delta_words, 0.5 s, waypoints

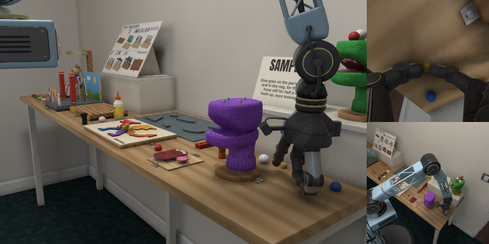R 260 306 686, 0 100 6, 5 -6 100, 8, tips 0 -19 158, 30 121 160, 0 13 160, -30 122 159. Camera 313, 0 22 97, 100 1 0

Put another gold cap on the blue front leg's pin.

R left 1 up 42 close 3t500501499i500495503m500498499r500494505
